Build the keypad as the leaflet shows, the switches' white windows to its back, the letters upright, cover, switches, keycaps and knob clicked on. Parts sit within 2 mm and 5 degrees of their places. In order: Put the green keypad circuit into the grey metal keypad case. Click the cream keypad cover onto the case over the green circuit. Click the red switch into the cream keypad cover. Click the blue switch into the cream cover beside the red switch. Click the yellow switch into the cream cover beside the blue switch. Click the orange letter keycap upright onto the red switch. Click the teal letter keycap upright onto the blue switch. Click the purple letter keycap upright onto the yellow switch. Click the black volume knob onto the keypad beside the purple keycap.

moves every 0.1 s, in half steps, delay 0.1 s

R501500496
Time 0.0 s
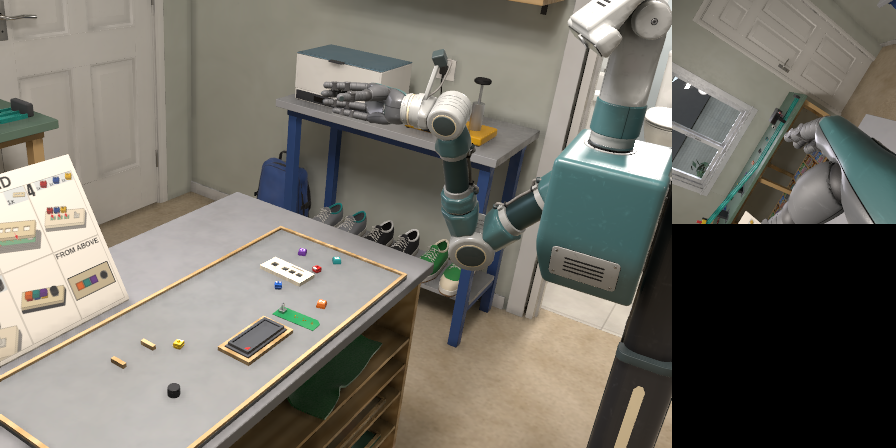C526 R503584577402496478478512597096t515488623i521606624m504606625r487607622l472604602e583660580

B501504502
B502513506
R499498494 B504525511
B506538517
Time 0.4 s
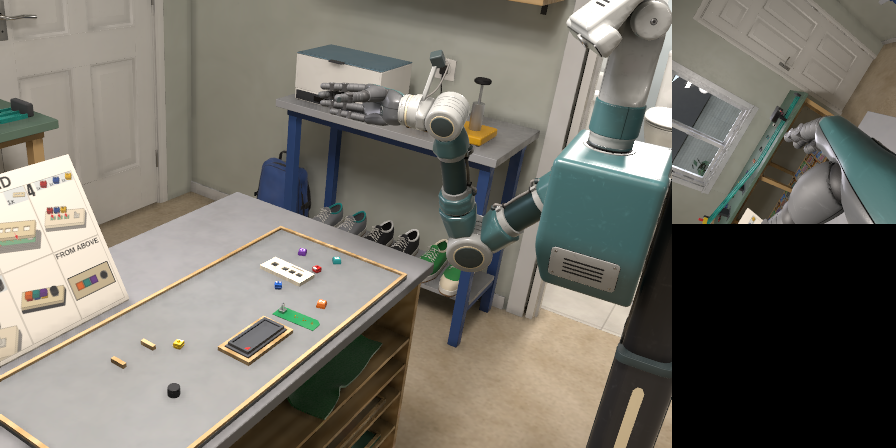C526 R499584571403496477476512596096t515488623i521606624m504606625r487607622l472604602e578660575

B508549521
B510557525
B510561527
B510563528
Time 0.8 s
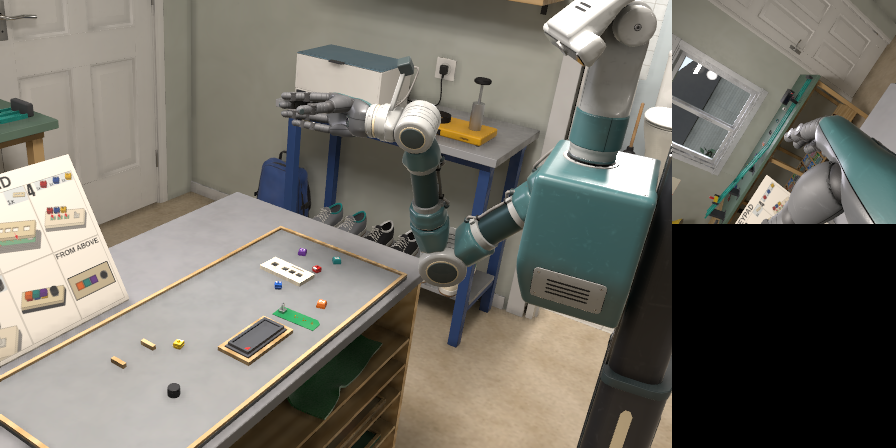C526 R482584547404496471470512595096t515488623i521606624m504606625r487607622l472604602e564660559

B509563528
B509559526
B508553524
B507544520
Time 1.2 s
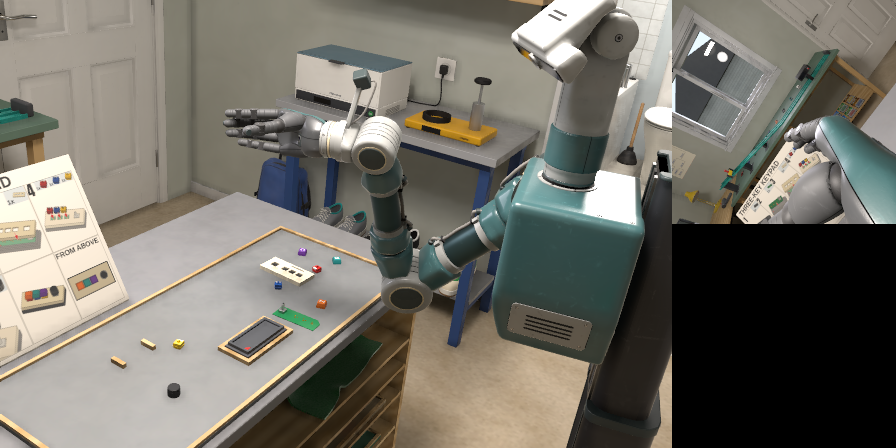C526 R463584514407496463463512592096t515488623i521606624m504606625r487607622l472604602e544660533

R503500502 B506534515
B504522510
B502510504
hold
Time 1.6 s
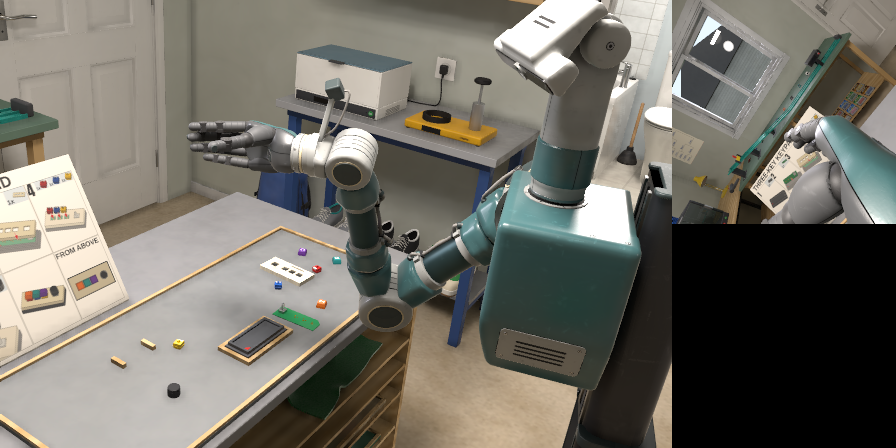C526 R454584497409496459459512591096t515488623i521606624m504606625r487607622l472604602e533660517

hold
hold
hold
hold
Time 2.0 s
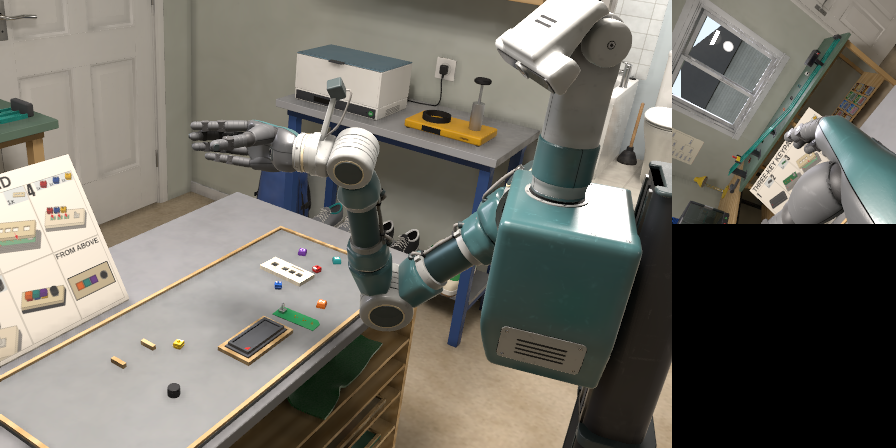C526 R455584498409496460459512591096t515488623i521606624m504606625r487607622l472604602e533660517

hold
hold
hold
Rm500499500
Ri498500500m500488501r500494501l500499500
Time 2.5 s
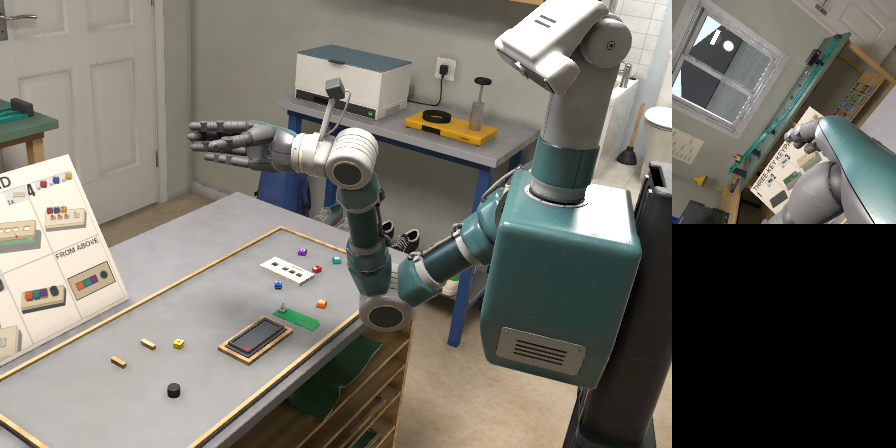C526 R454584498409496459459512591096t515488623i521606624m504606625r487607622l472604602e532660517

Ri496500500m500457488r500467498l502482507
Ri495500500m502442464r502439474l505451500
Rm502457455r502446453l507438474
Ri498500500m502481466r504471452l505458454
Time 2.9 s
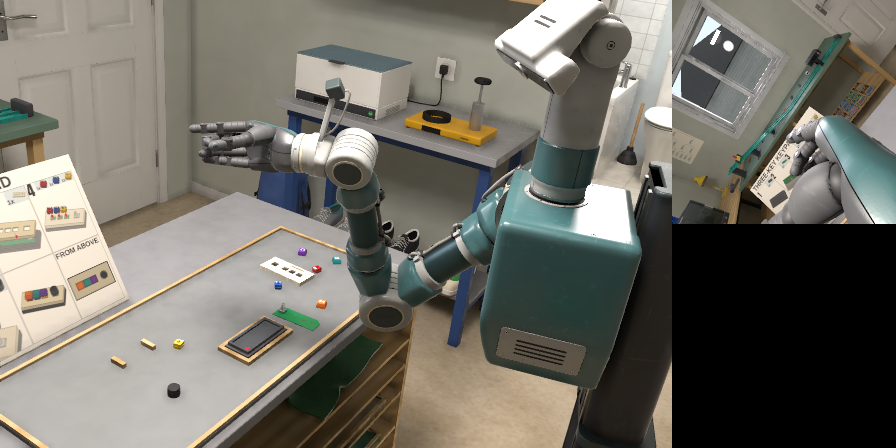C526 R454584498409496459459512591073t515488623i516605624m505548592r489546596l475553601e532660517

Rr502493474
Rm500498493r500499492l501500481
Rm500500496r500500495l501500493
R501500496503498499500t500505501i500495501e503496517
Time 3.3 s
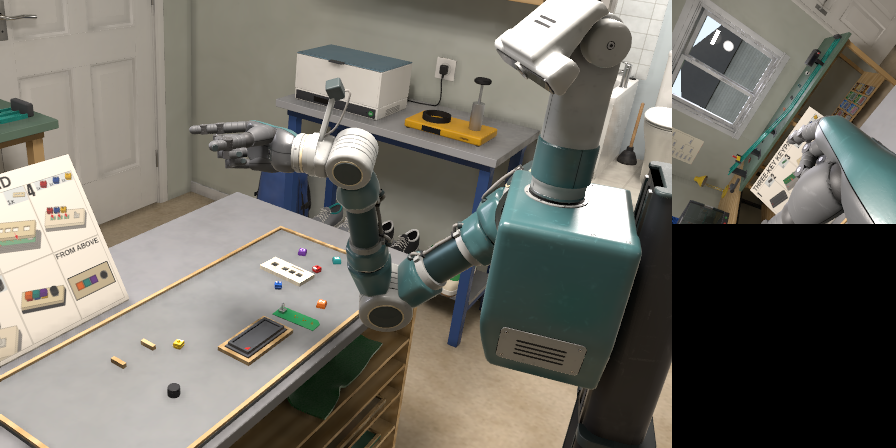C526 R454584498409496459459512591072t515488623i515605624m506543576r490540570l479539562e532660517

R500504493511492498500t500510502i500490502e507488546
R502510490526484494500t500512501i500488501e515482569
R502520487543474491500t500513500i500487500e525482573
R504528481560464488500t500510500i500489500
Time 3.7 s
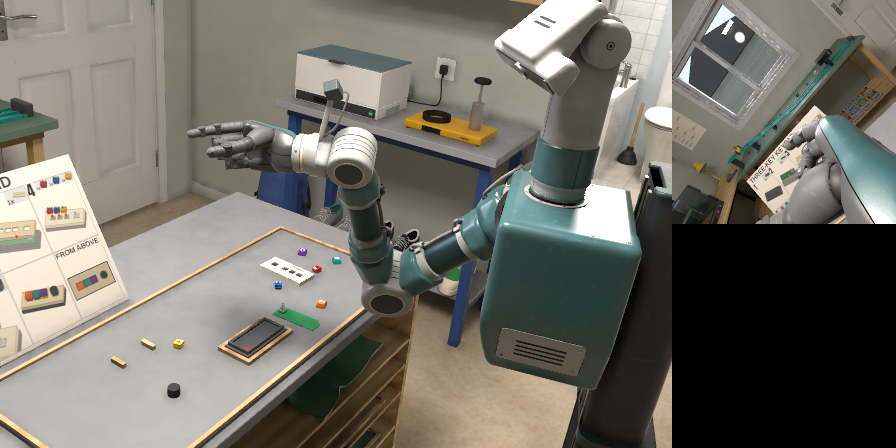C526 R454586496412505452452501588054t515499625i516593626m506544575r490540567l479539560e534658525

R506540477572456484500t500511500i500488500
R508548479579450484500t500512500i500488500
R511554484582448484500t500511500i500488500
R512560489582448484500t500510500i500495500
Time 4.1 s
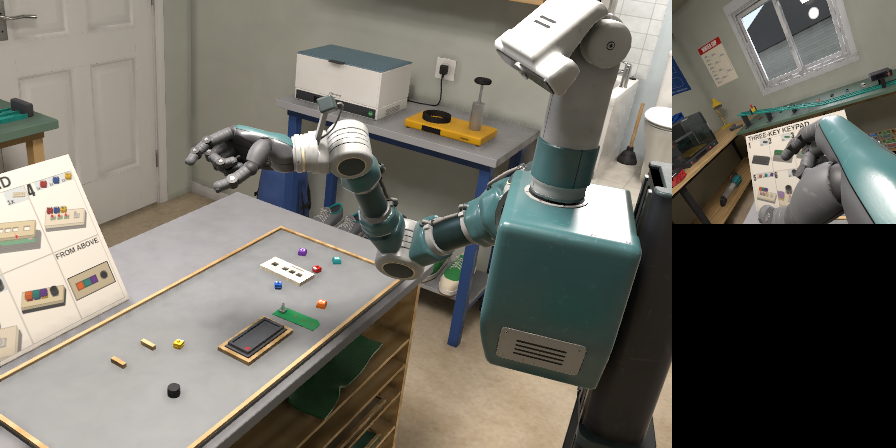C526 R456597492433543440426467559032t515513625i516578625m506544575r490540567l479539560e541650545

R516566494580446483500t500508500i500495500
R519572501579444482500t500506499i500491499m500500499r500500498l500500499
R522576510577442480500t500499500i499498500r500500499l500501500
R523582519574440478500t500505499i500495499
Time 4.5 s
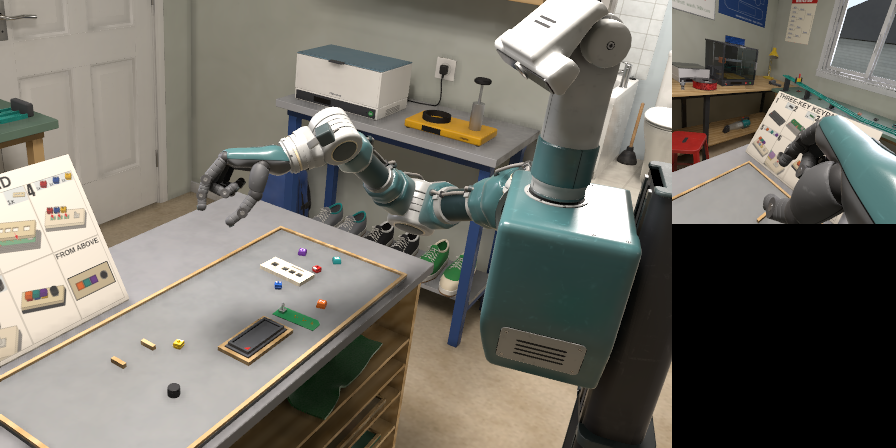C526 R460613493462582457409459503018t515523624i516569625m506543574r490540566l479539559e547634561

R525586530570438476500t499500500i500502500l500500501
R530590541564436474500t500501500
R536592554555436470500m500500501
R539592563542438471500t500499500i499501500
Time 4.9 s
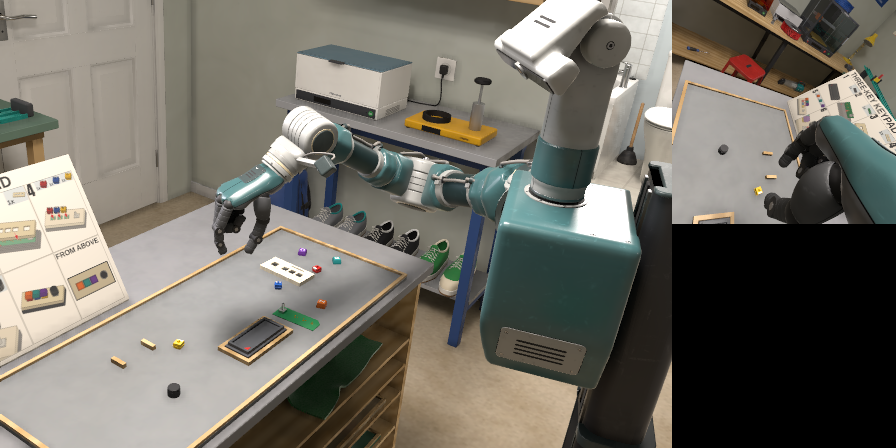C526 R468636504494600498419494442019t515523624i516570625m506543574r490540566l479539560e548623566

R540588572528442473500
R543584579513452478500
R543580586500462486500
R541574585490472498500
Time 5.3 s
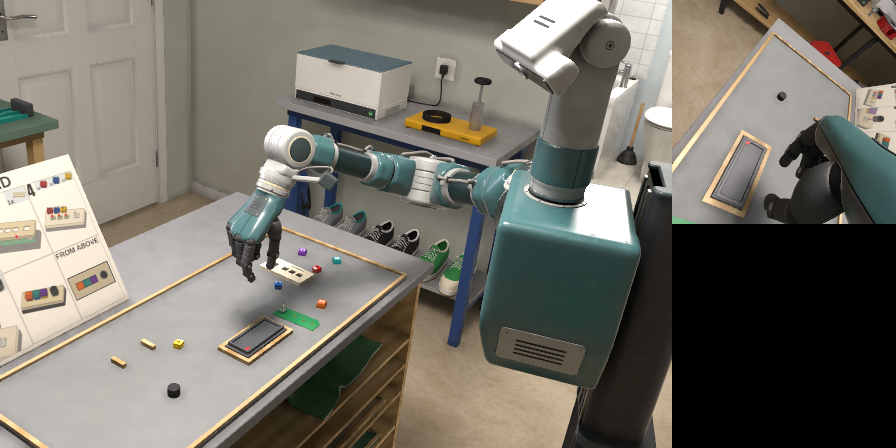C526 R477654522509599510445513417019t515523624i515571625m506543575r490540566l479539560e556625569

R536564578484484509500
R529548564484494513500
R519530543488500514500
R511516522493502510500
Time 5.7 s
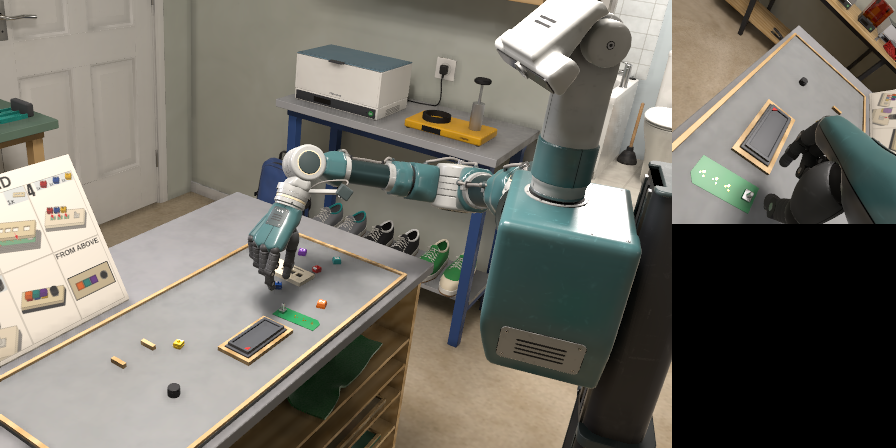C526 R483665535502600500451501413019t515523624i515571625m506543575r490540566l479539560e568627572

R505508506
hold
hold
hold
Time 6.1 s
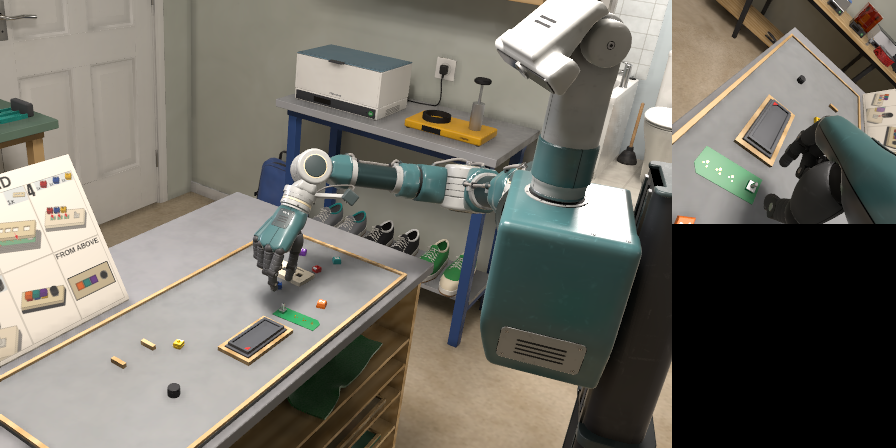C526 R483666537499600498450498413019t515523624i515571625m506543575r490540566l479539560e573627573

hold
hold
R502496497
hold
R502498497
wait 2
R503510495t500502500i500499500
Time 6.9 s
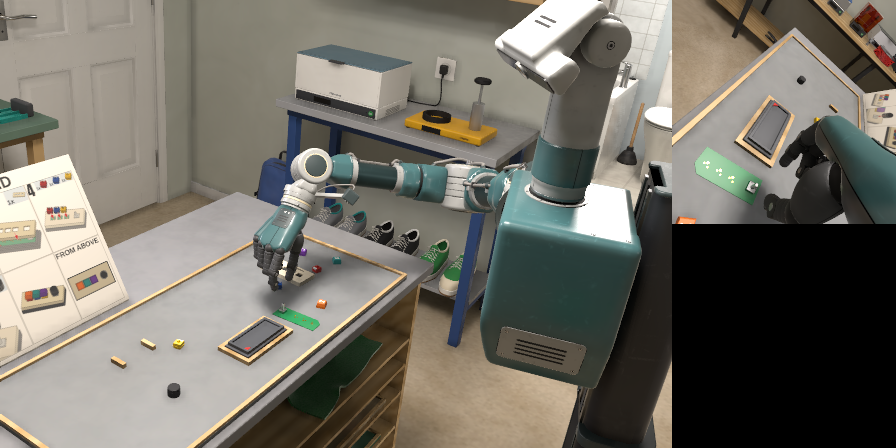C526 R483666537499600498450498413019t515523624i515571625m506543575r490540566l479539560e573627573

R506522492t500505500i500496500
R507534493
R506538495502498501500t500504500i500496500
R502536497t500504500i500496500
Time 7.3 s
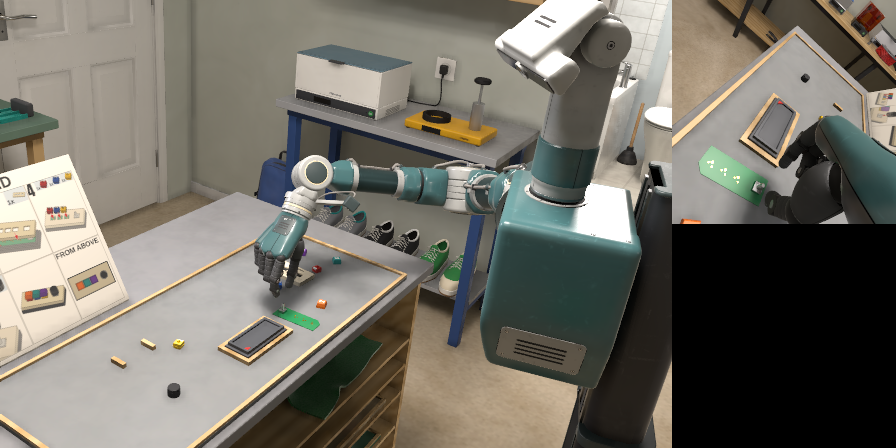C526 R484672536499600498450498413014t515527624i515568625m506543575r490540566l479539560e574629572

R501528498i500496500
R501518498t500503499i500496499m500500499e500500500
R501512498t501516495i502484495m500500497r500501498l500500498
R501506498t500502500i500498500m500501500r500501500l501500500
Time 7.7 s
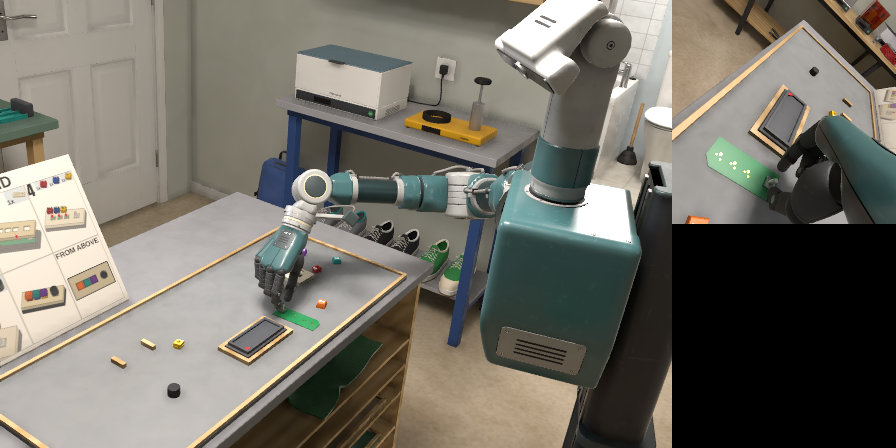C526 R484677536499600499451498413007t515531624i515563625m506543574r490540566l479539560e574630572

Rt501511497i502490497m500500499r500500499l500500498
Rt501511496i502489496m500500497r500500497l501500497
Rt500493502i499506502m500500501r500500501l500500501
Rt499490503i498509503l500500502
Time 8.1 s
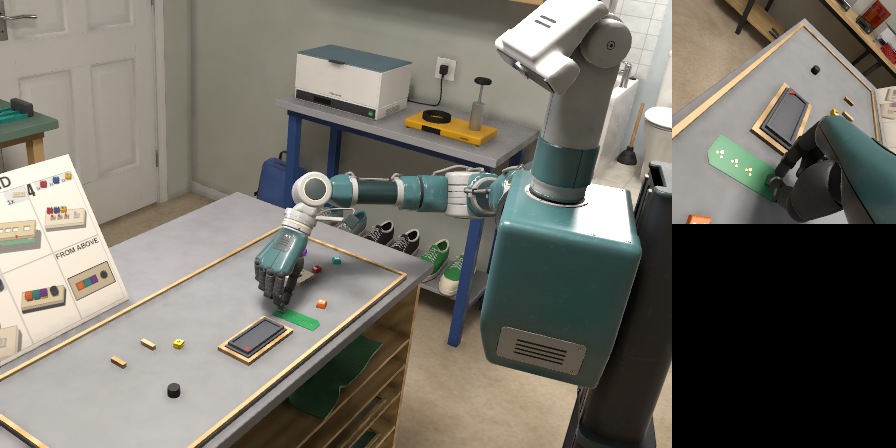C526 R484678536499600499451498413000t515539622i517555623m506544571r490540563l479539557e574630572

Rt500494502i499507502
R501502496t500505499i500496499m500500499r500500499l500500499
R501504496m500500497r500500497l501500497
R502504497t500505500i500496500m500500501r500500501l501500500
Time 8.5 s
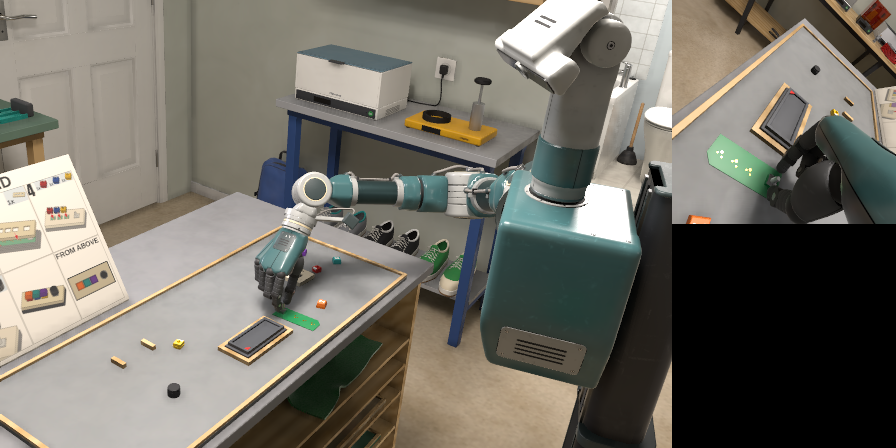C526 R484678535499600499451498413002t515535624i516559625m506544573r490540565l479539559e574630572

Rm500500502r500500502l500500502
Rt500501501i500498501l500500502
Rt500503500i500496500
Rt500504500i501495500
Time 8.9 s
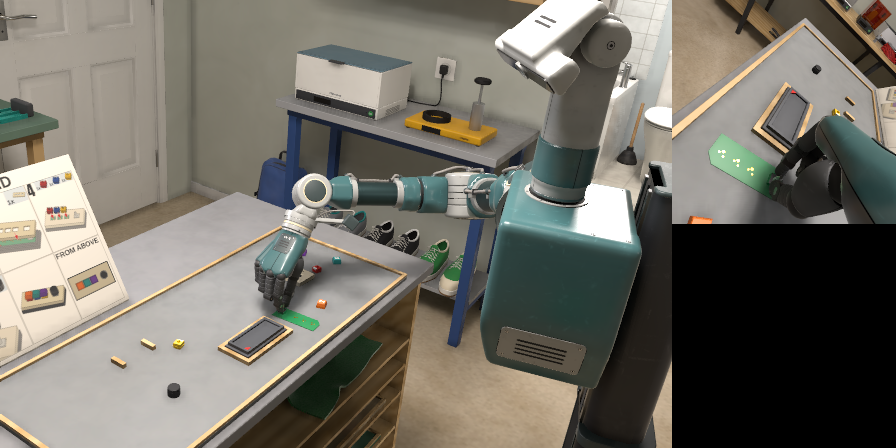C526 R485679536499600499451498413000t515537624i516557625m506544574r490540566l479539560e574630572

Rt500502499i500497499
Rt501505498i501494498m500500497r500500497l500500498
hold
Rt501507498i501494498m500500497r500500497l501500497
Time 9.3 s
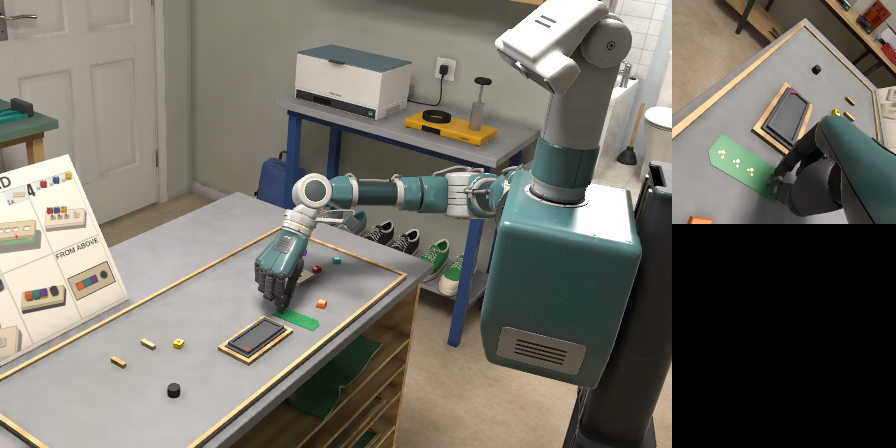C526 R485679536499600499451498413000t515538624i516555626m506544574r490540566l479539559e574630572

Rm500500497r500500497
Rm500500497r500500497l501500498
R499492497m500500497l500500498
R499482497
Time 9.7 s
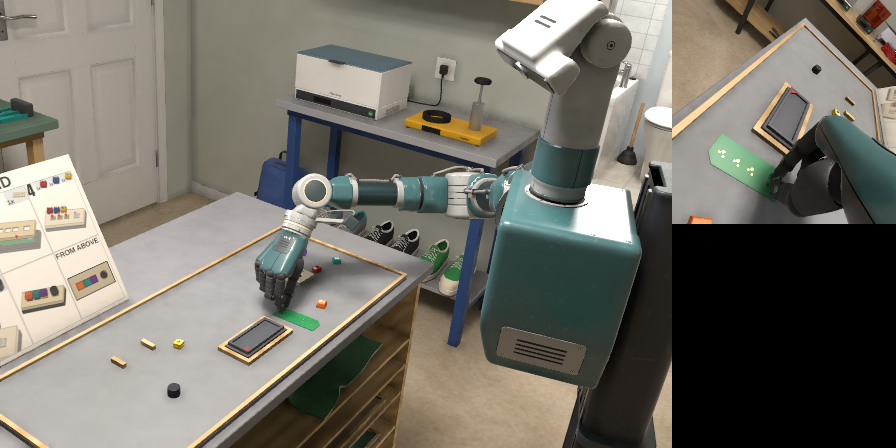C526 R485679536499600499451498413000t515538624i516555626m506544569r490540561l479539556e574630572

R501464498500502500500i501494498m500500498r500501498l500501499
R502452497501506498500
R500454490501518498500
R495466482504536498500
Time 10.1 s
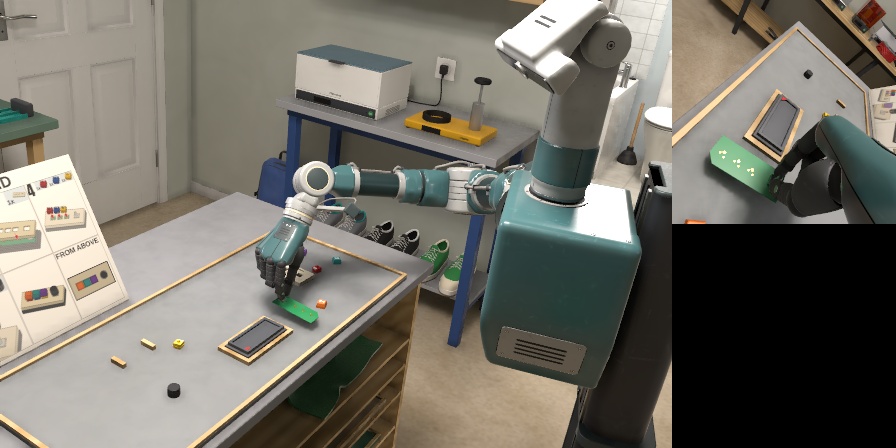C526 R484670535499600499446499416000t515539624i516555626m506544567r491541559l479540554e575627573

R494480477505558496500
R493490471505574496500
R492498465503584495500e503512495
R491500464505586493500
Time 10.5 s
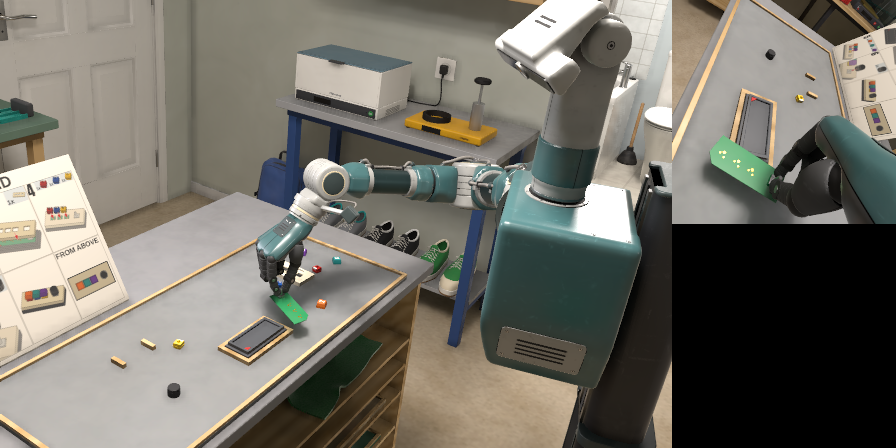C526 R483667530503600502412503453000t515539624i516555626m506544567r491541559l479540554e577626574

R489500463503590492500
R488498465503596492500
R490500466500594493500
R490500469500588493500
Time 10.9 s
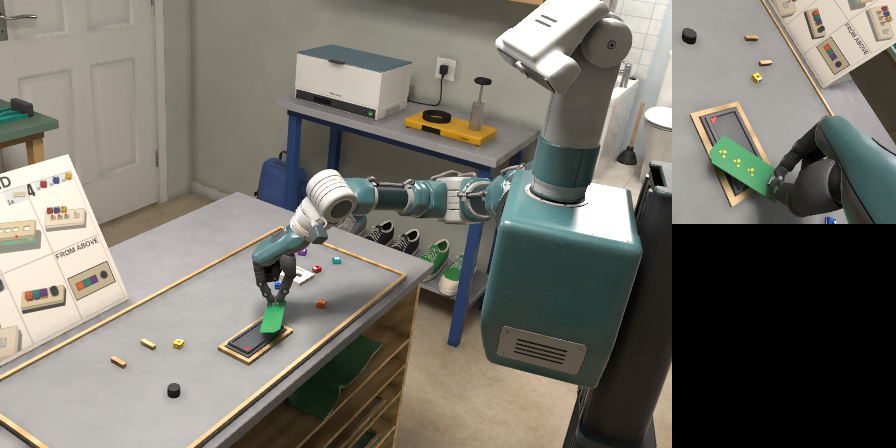C526 R481667522508600498402508518000t515539624i516555626m506544567r491541559l479540554e566635568

R493502475500570493500
R496506481501546496500
R500512490501524498500
R502516497501510498500
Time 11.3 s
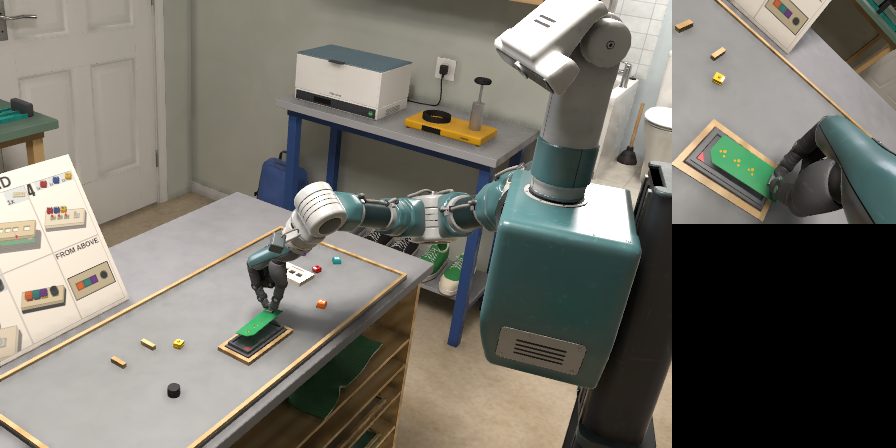C526 R479668519509599494415511552000t515539624i516555626m506544567r491541559l479540554e557640562

R502512497
hold
hold
R501500498
